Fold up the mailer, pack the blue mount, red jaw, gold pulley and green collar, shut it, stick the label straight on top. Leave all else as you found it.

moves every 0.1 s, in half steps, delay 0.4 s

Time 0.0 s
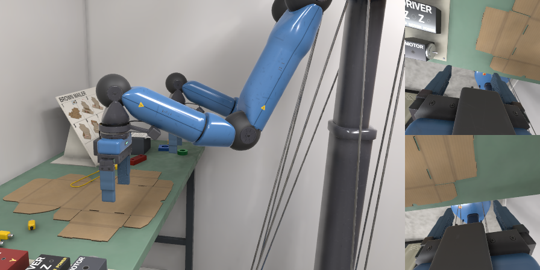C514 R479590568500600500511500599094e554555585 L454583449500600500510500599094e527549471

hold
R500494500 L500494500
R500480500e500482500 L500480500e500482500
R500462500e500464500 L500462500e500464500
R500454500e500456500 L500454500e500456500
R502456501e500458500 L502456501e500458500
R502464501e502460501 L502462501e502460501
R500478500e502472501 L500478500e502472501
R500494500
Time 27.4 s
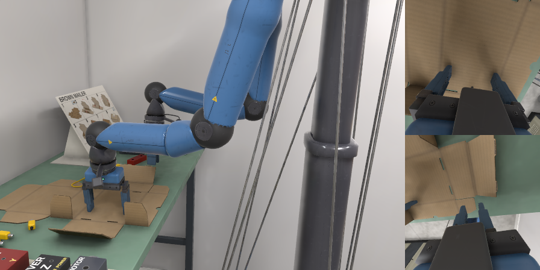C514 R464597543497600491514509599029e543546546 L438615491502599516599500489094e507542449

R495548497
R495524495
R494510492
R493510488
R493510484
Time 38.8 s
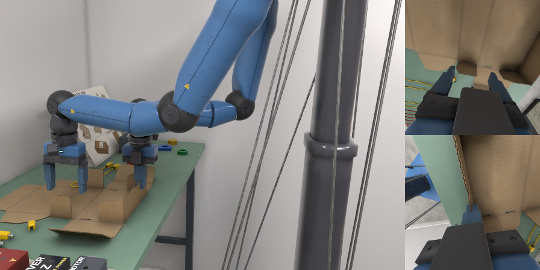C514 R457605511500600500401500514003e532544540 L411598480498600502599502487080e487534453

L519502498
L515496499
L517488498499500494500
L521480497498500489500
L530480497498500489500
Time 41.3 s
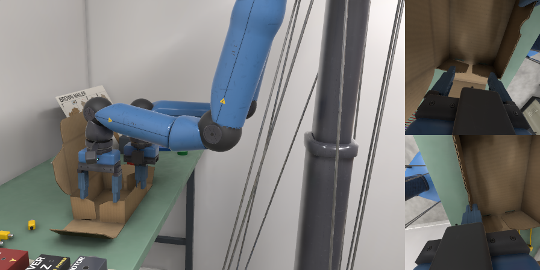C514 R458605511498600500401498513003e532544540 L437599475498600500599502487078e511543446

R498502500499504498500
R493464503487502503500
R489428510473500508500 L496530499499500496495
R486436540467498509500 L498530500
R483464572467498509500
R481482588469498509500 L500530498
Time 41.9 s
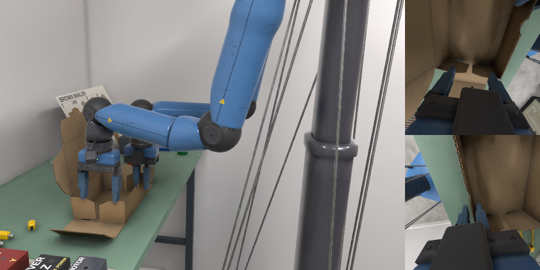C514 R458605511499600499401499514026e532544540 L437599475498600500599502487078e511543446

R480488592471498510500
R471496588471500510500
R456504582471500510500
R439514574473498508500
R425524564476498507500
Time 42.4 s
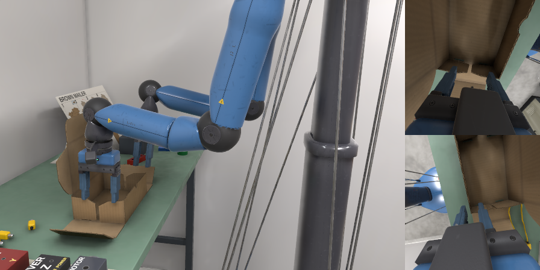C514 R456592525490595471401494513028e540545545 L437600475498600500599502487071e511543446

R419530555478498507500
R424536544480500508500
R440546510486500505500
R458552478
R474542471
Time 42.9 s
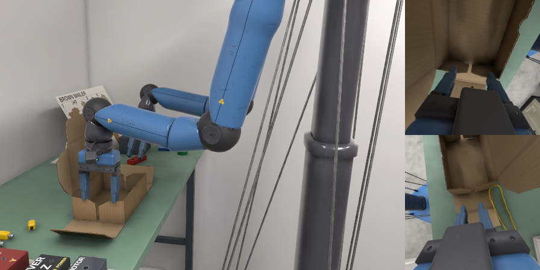C514 R444593546483583447402489514028e529544551 L437600475498600500599501487071e511543446

R484528482
R490516491
hold
hold
R496504499
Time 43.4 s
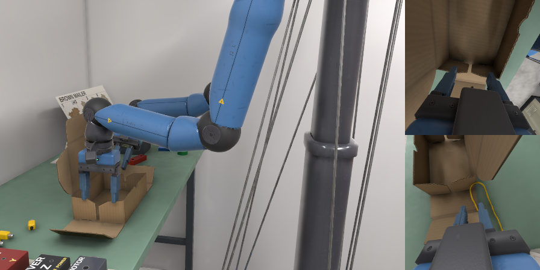C514 R431604549480576438402486515028e514539558 L437600475498600500599502487071e511543446

hold
hold
hold
hold
R494504499
R490506498
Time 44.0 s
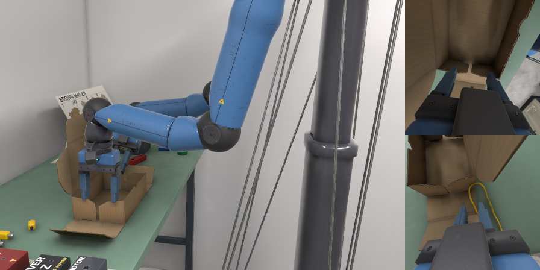C514 R430605547480576439402486515028e513539557 L437600475498600500599502487071e511543446

hold
R492504500
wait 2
R494514490
R492526480
R489530475
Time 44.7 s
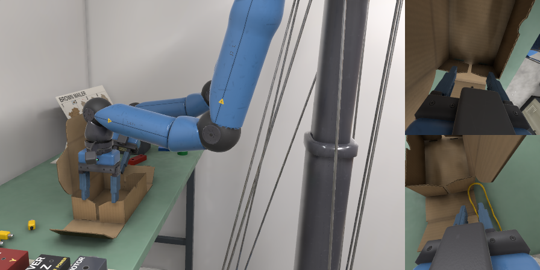C514 R429606547480576439402486515028e513538557 L437600475498600500599501487071e511543446

R491528479
R493520486
hold
hold
R496502501500500500494
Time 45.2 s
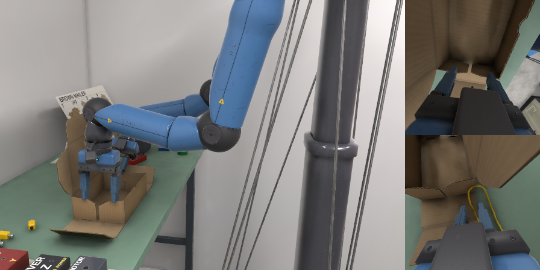C514 R428611543480576439402486515028e511538557 L437600475498600500599501487071e511543446

hold
hold
hold
R496504499500500498494
hold
R494502501500500500494
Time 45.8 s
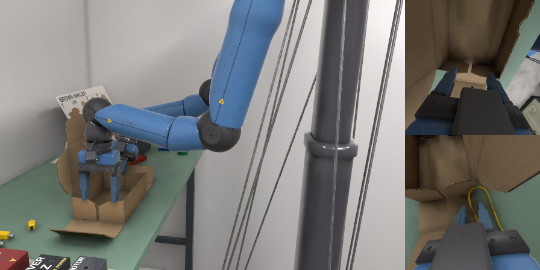C514 R428612542480576439402486515024e510538556 L437600475498600500599501487071e511543446

R494502501
R496504501500500498497
R496504499
R494504499500500500497
hold
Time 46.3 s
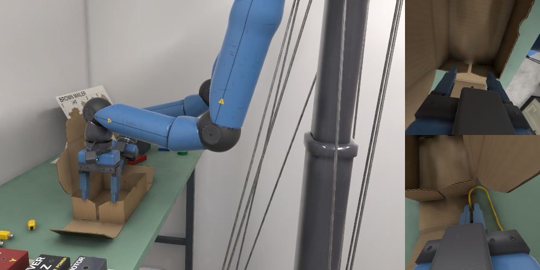C514 R428612542480576439402486515009e510538556 L437600475498600500599501487071e511543446

R492502500500502500500
R469502503499512504504
R445502506498522508500
R433502507498528510500
R431502506498528510500
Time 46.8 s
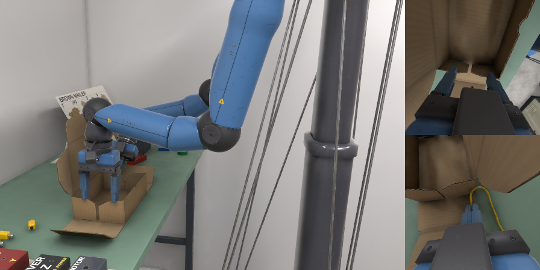C514 R428612542479576439402486515003e510538556 L437600475498600500599501487071e511543446

R433504507500528510500
R438504508500526510519
R462506505
R483504502500504502500
R494504501500502500500
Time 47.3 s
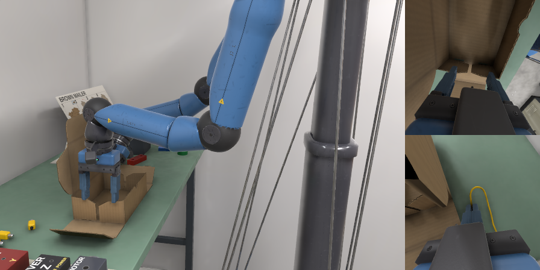C514 R414612544461573444409479536003e506536557 L437600475498600500599501487071e511543446

hold
hold
hold
R513470522500500500508
R531436542500502498500
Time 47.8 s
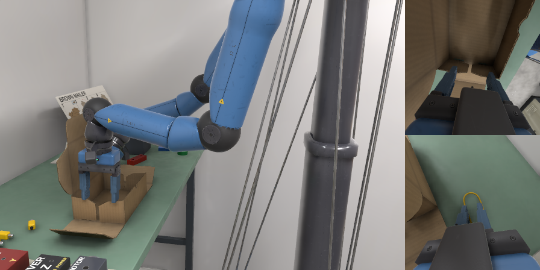C514 R408612545453571448414475545022e503534557 L437600475498600500599501487071e511543446

R542436557502526484500
R544454566501552469500
R538472558500556467500
R528484548500548473500
R523488540500544475500
R525490541500544473500
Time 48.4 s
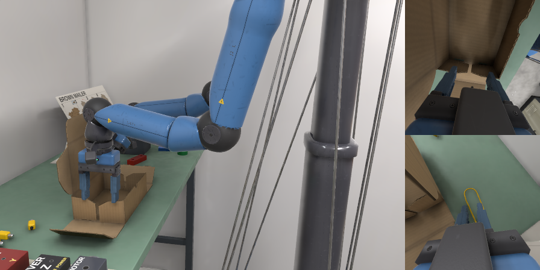C514 R414601553452573452417479551029e515540556 L437600475498600500599501487071e511543446

R536490546502558466500
R553490547502574457500
R561500527501582453500
R564516499501582453500
R542518489501554469500
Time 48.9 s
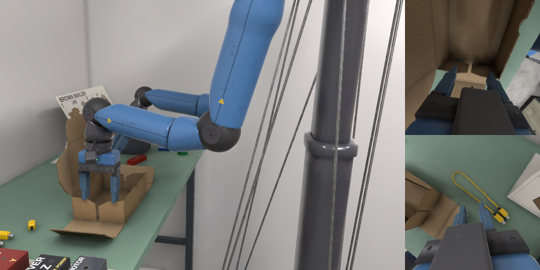C514 R424595566455586474446498584030e525543553 L437600475499600500599501487071e511543446

R512508495501520488500
hold
hold
R496532501496498499500
R496560501492500500500
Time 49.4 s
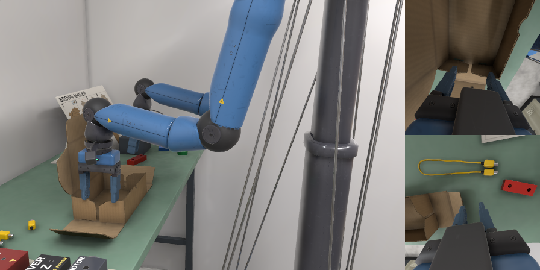C514 R440596571481598497511506599030e527544551 L437600475499600500599501487071e511543446

R497570503492500500500
R498564500489500502500
R492544471482502508500
R487520443475502517500
R487506433475504519500
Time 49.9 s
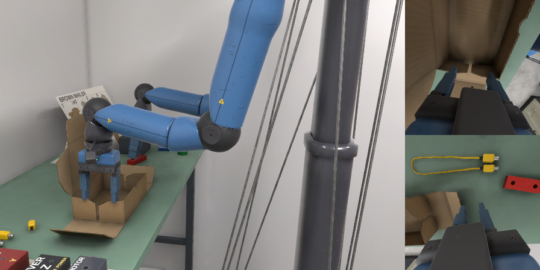C514 R441602571482598494512509599030e527543551 L437600475499600500599501487071e511543446

R488500438477504517511
R491494451480504516500
R492484465484506515520
R486466472486506515500
R487460468488506516523
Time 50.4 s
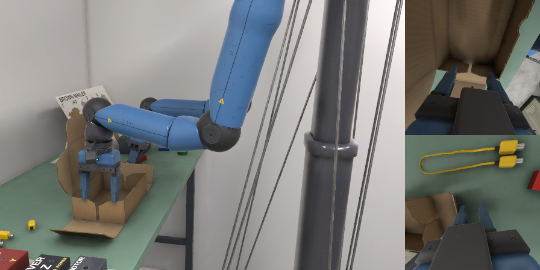C514 R439610563470593477512527596029e531544551 L437600475498600499599501487071e511543446

R485462457490508516500
R484470447492508517500
R485480441492508517500
R484488439492508515492
R486496439495508513500
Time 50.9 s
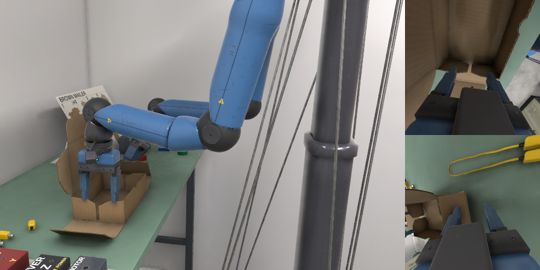C514 R438603552456583466511543590056e539545548 L437600475499600499599501487071e511543446

R487504441501506513484
R488512448509504506500
R490518456516502500500
R492524473526500496500
R495530488532498495500
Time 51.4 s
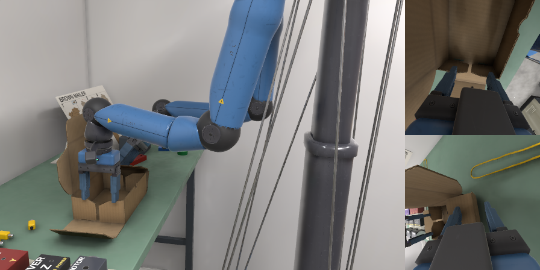C514 R435597537441573465511550586048e547546545 L437600475499600500599501487071e511543446

R495532495536498494500
R495530497536500494500
R494524499532500495500
R496522501528500496490
R495524505521500497500
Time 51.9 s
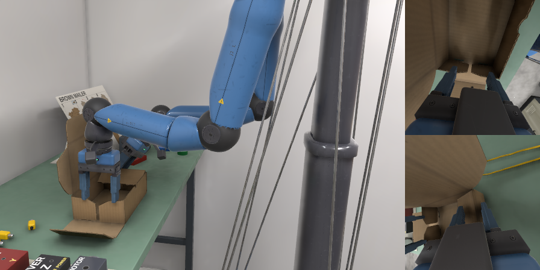C514 R434601527439577480512534593040e547546546 L437600475499600500599501487071e511543446

R494524509517500498482
R495524511515500497500
R497522514513500497500
R497522512
R498520510505502497490
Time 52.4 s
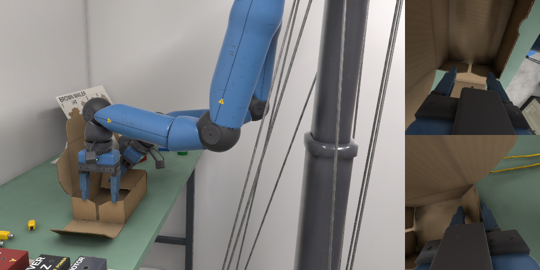C514 R434607527442581502512506599040e543546545 L437600475499600500599501487071e511543446

R496514509502502499477
hold
hold
hold
hold
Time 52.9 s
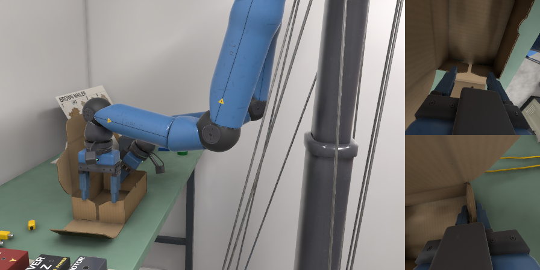C514 R434610529443582509512498599020e542545544 L437600475499600500599501487071e511543446

hold
hold
R495518503504500499506
R497526503
R497532503
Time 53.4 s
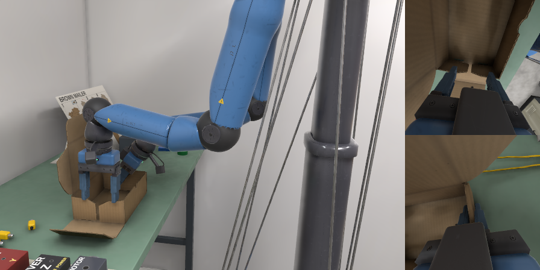C514 R434611530443582508512499599014e542545545 L437600475499600500599501487071e511543446

R497538505
R497542505
R495538503502502499506
hold
hold
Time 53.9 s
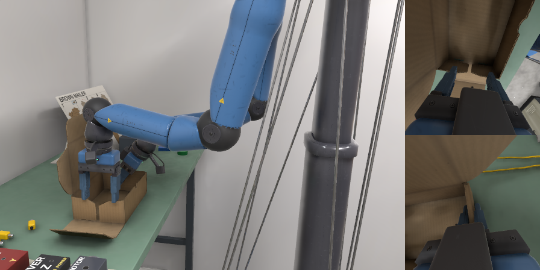C514 R434611530442581508511498599013e542545545 L437600475499600500599501487071e510543447

R493532504
hold
hold
R493514504503500503490
R493500503
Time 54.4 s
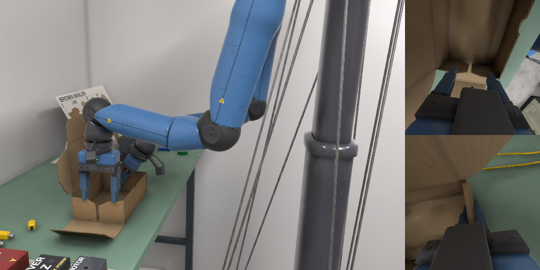C514 R434613530445583508512498599014e541545544 L437600475499600500599501487071e510543447

R493496503
hold
R493498503503500505500
hold
hold
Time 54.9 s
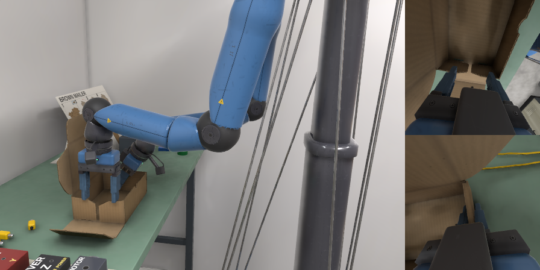C514 R434612530445583509512498599014e541546544 L437600475499600500599501487071e511543446

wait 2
R493510503503500505507
R493516503
R493518504
R493524504
R493530504
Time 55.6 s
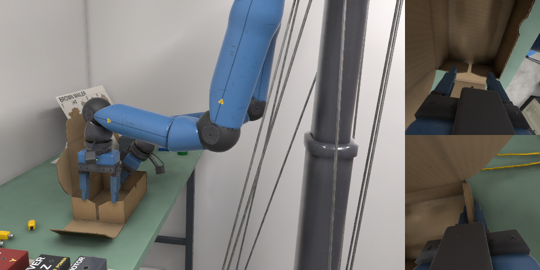C514 R434612530445583508512498599013e541545544 L437600475499600500599501487071e511543446

R493534504
hold
R493534504
hold
hold
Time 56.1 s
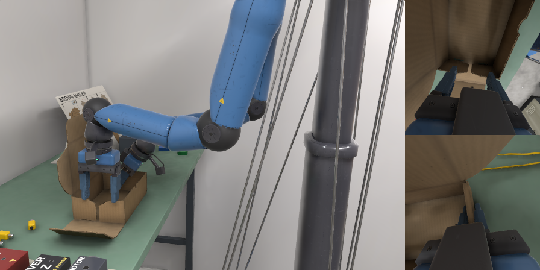C514 R434612530444583508512498599014e541545544 L437600475499600500599501487071e510543447

hold
R493514504503502503490
R493500504
R493496503
hold
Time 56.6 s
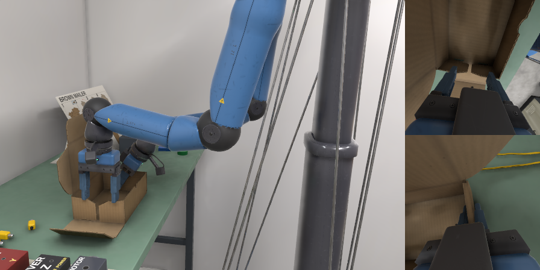C514 R434613530444583508512498599014e541545544 L437600475499600500599501487071e510543447

hold
hold
hold
hold
hold
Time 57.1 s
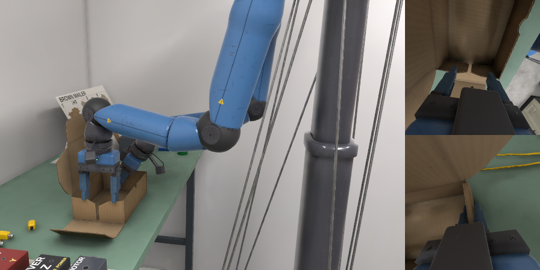C514 R434612530445583508512498599013e541546544 L437600475499600500599501487071e511543446

R493510503503500505507
R493516503
R493518503
R493526503
R493532504503502503500
R495536505503502503507
R495536505
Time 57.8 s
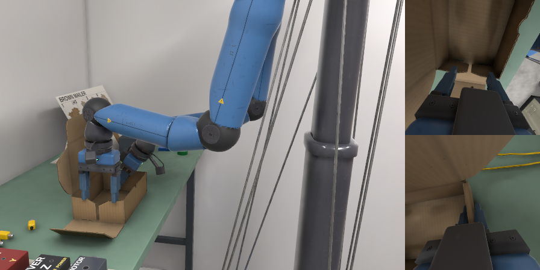C514 R434612530445583508512498599013e541545544 L437600475499600500599501487071e511543446

hold
hold
hold
hold
hold
